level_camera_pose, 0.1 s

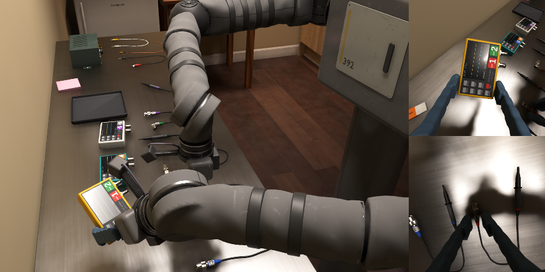R -21 607 627, -1 100 -1, -24 0 97, 20. L -158 537 519, -51 68 53, 72 0 69, 69. Camera 1490, 0 55 83, 100 1 0
R495652407499600499476500597020 L460634380449568553572500569069

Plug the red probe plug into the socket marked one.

R495654407500600500477500597020 L460634380449568553572500569059
